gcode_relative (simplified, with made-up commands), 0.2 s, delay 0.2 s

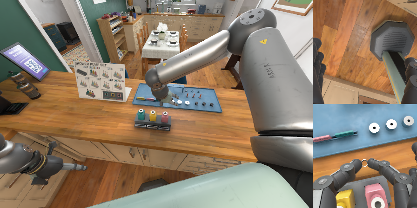R 586 -176 1100, 49 -30 -82, -47 -88 4, 7, tips 0 -13 144, 23 78 145, 0 11 146, -23 81 144. L 299 362 1038, 0 0 -100, 0 -100 0, 126, tips 0 76 145, 23 -74 147, 0 -74 147, -23 -74 147. Base. Camera 132 -15 1589, 65 -15 -75, -22 -98 0

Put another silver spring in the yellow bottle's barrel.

T1 G91 G1 X-18.4 Y31.4 Z-0.3 A-0.5 B0.2 C-0.7 S0.0
